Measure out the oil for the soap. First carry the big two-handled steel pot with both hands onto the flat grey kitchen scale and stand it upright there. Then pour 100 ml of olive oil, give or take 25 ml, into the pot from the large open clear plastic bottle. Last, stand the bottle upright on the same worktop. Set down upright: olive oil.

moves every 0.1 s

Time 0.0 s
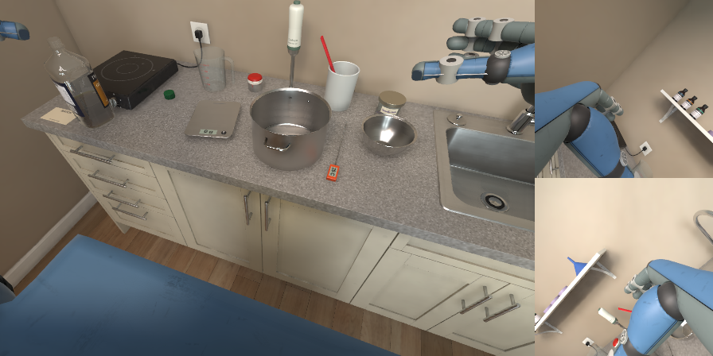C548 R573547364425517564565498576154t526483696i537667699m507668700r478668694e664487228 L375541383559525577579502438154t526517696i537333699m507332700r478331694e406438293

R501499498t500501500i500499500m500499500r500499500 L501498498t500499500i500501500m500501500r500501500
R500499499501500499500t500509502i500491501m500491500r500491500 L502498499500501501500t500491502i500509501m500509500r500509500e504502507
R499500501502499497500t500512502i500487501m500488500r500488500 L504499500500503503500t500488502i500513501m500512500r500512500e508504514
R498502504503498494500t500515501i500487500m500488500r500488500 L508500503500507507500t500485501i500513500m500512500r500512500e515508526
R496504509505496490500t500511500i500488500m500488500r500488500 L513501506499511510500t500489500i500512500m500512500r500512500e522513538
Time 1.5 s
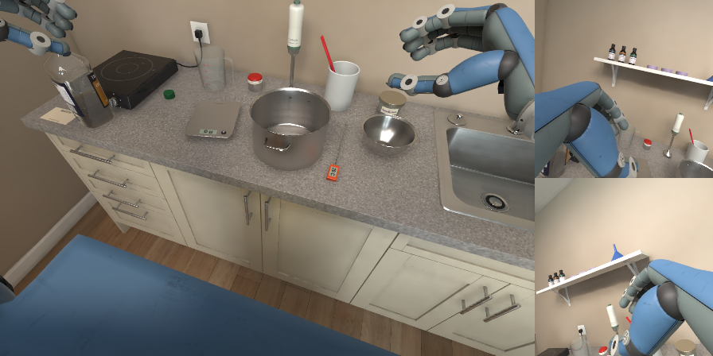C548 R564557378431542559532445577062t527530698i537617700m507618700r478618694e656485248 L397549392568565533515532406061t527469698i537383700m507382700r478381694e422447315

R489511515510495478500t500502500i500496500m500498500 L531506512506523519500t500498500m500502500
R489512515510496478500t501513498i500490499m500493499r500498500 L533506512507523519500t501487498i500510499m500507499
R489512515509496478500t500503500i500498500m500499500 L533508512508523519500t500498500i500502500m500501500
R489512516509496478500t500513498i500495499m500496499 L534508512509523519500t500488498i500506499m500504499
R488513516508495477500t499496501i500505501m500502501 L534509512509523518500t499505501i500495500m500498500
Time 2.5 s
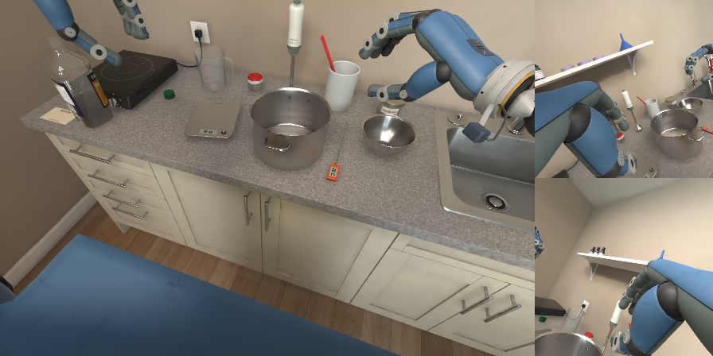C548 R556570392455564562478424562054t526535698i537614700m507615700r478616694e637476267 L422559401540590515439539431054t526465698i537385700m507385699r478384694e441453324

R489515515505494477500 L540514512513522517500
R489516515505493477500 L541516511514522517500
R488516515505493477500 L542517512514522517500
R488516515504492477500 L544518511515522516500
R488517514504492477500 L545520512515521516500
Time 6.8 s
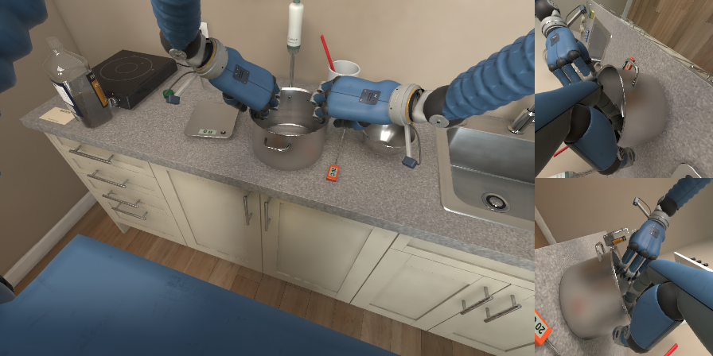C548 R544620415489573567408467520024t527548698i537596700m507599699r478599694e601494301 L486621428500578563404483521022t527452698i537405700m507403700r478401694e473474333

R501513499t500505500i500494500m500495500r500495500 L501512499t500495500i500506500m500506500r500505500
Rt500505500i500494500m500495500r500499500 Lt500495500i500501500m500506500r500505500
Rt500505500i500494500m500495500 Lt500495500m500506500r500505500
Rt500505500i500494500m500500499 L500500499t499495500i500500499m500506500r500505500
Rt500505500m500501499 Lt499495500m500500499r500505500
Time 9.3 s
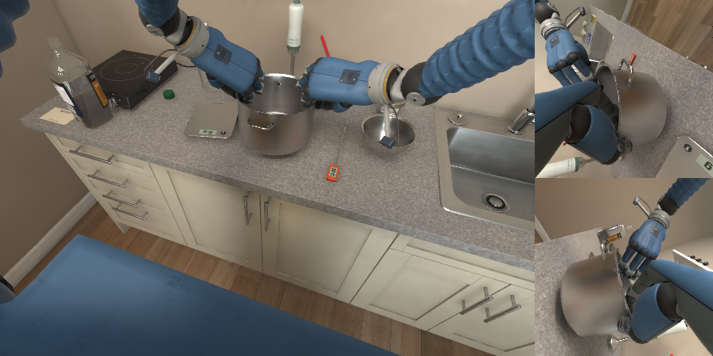C548 R531611423492574567408468524000t524567696i537586700m508594699r479593692e593489302 L474611438503578562405483526000t529433697i536409699m507412699r479413692e465472335

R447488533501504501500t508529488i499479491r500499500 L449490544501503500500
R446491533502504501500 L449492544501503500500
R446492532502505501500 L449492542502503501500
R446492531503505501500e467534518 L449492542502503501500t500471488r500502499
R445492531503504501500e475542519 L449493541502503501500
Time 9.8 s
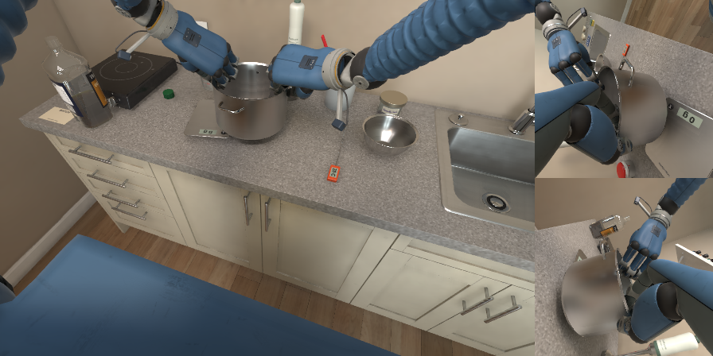C548 R511610437496575567410469530000t525567696i538586700m508594699r479593692e577495306 L454610455507579561407484532000t529433697i537409699m507412699r478413692e452482346

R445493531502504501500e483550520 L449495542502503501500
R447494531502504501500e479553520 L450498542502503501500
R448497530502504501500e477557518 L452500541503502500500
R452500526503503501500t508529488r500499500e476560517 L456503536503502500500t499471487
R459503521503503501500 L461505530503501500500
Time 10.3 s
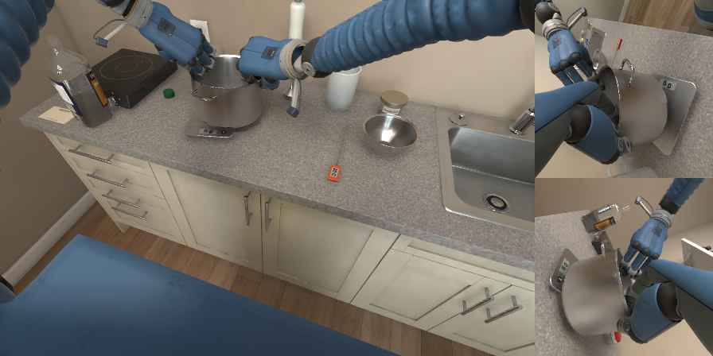C548 R492611448501575566411470535000t525567696i538586700m508593699r479592692e567510312 L437611470511579560409484537000t529433697i537409699m507412699r478413692e436499356

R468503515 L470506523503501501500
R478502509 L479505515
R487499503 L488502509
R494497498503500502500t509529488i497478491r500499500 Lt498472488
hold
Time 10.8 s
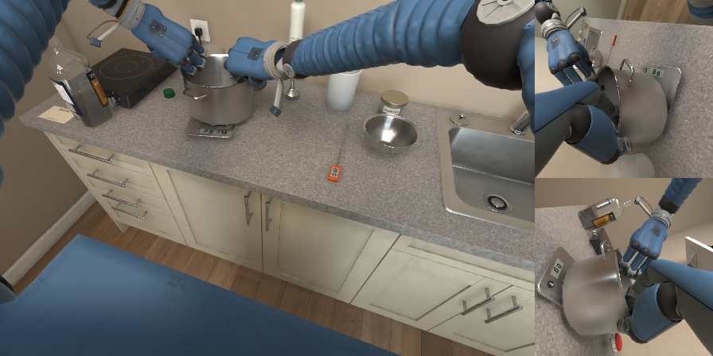C548 R484614455502574567412469537000t525567696i536586700m508593699r479591692e561522314 L429614477512578561409483539000t529433697i537409699m507412699r478413692e428510359

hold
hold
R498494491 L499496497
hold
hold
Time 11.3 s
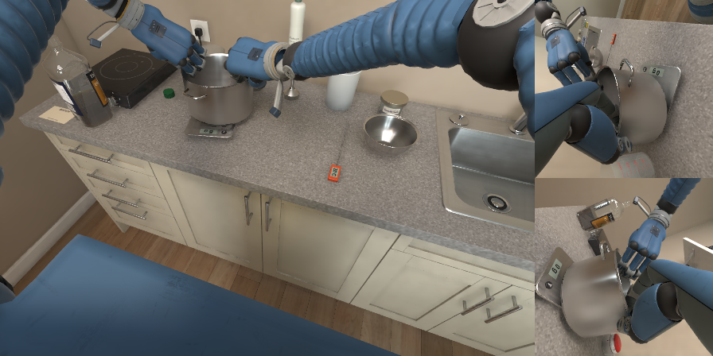C548 R483614455501574568413468536000t525566696i535586700m508594699r479591692e560522314 L428614478511578562409483538000t529433697i537409699m507412699r478413692e428510359

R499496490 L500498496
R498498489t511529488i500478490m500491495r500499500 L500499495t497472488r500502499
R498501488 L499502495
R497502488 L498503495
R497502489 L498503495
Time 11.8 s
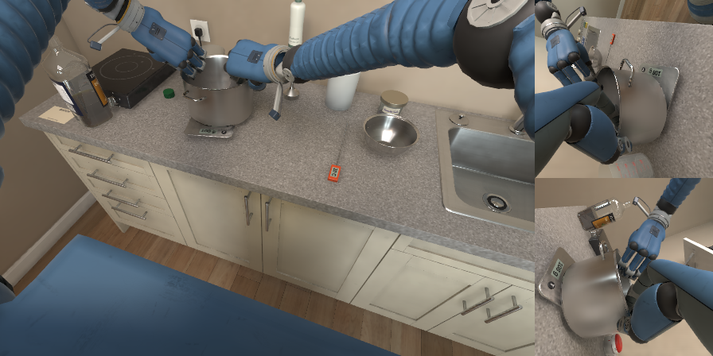C548 R483615455501573568413467536000t525567696i535586700m508594699r479590692e559521314 L428615477512578562409483538000t529433697i537409699m507412699r478413692e428510359

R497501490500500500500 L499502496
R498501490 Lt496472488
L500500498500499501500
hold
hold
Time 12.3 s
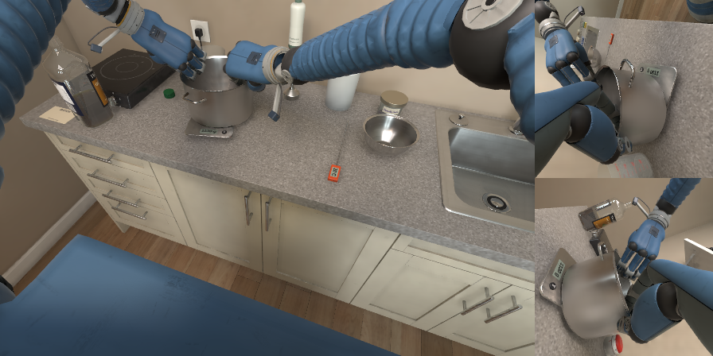C548 R483615455501573568412468536000t524567696i535587700m508594698r479590692e558521314 L428616477512577563409482538000t528433697i537409699m507412699r478413691e427510360

hold
hold
R499502492t506514495i501488496m500495498 L501500498498499500500t497486495i500510497m500505498r500501500
Rt500499500i500499500m500499500 Lt501500500i500501500m500501500r500501500
Rt500499500i499502500m500501500r500502500 Lt500501500i500499500m500498500r500498500
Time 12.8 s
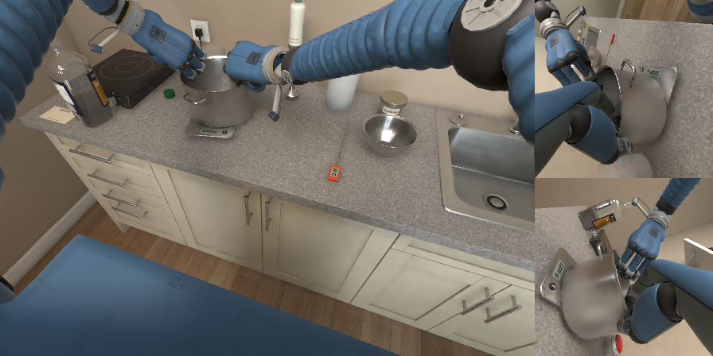C548 R482615455501573568413468536000t524565696i536588700m508595699r479590692e558522314 L428617478512578562409483538000t529435698i537409700m507412699r478414692e427511360

R499501491t500497500i499502500m500502500r500503500 Lt500502500i500497500m500497500r500497500
Rt501497500i500503499m500503499r500505500 L501498497500500501500t499503500i500496500m500496500r500495500
R499499491t501489501i500513501m500508500r500507501 L501496497t499510500i500492500m500492500r500491501
R498495491t501481501i501523500m500513499r500514501 L501492497t498520500i500484500m500484500r500486501
R498489491t501474501i501521499m500521500r500524501 L501487497t498525500i500478500m500478500r500478502
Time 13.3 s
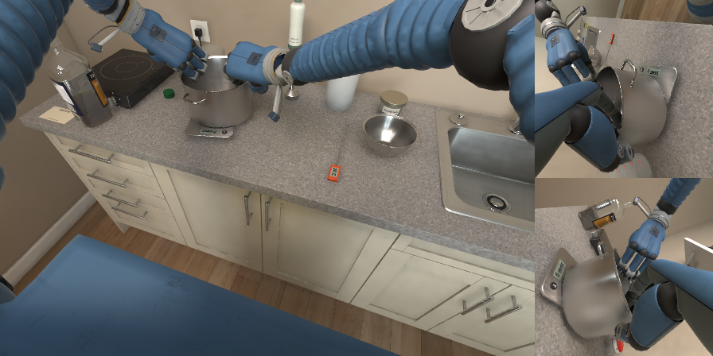C548 R483616455501573568413468536032t525550697i536607700m508608698r479603693e558522314 L427616477511578562409483538029t527451698i537395700m507397699r478399693e427511360

R498480491t501472501i501522499m500526501r500528501 L500479497t499527500i500475500m500477500r500474501
R498473491t501479500i501516499r500521501 L500471497t500527500i500475500m500475501r500471501
R498465491t501488500i501510500m500508501r500509500 L499462497500499500500t500527500i500475500m500477501r500479501
R499460489m500499500 L498456498499497499500t500526500i500475500m500475500r500476501
R502461483m500497500 L494455499498493498500t500524500i500480500m500473499r500473499
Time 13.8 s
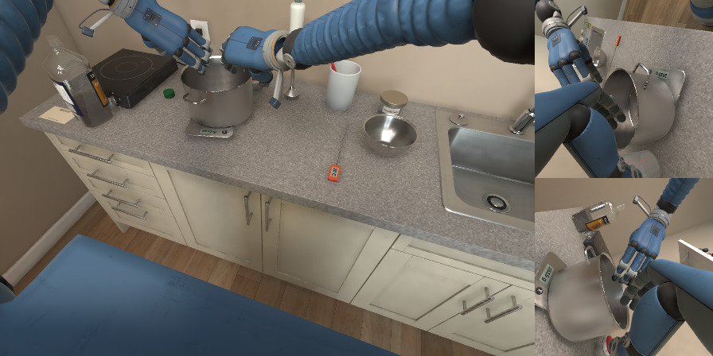C548 R483604454501573568413468537077t526524698i537626699m508628700r478627693e559514313 L427604477511578562409483537113t527494698i537352700m507357700r478357695e428505358

R507464477t500499500 L488457500496488497500t500525500i500481500m500473500r500470499
R514471469 L479462501495482495500t500519499m500480500
R521477463e511461487 L472466502493477493500t500512499i500493499r500490500
R526482457e517462486 L467470502493473492500i500495498
R529484453499500499500e526464485 L464471503492472491500i500496499r500499500
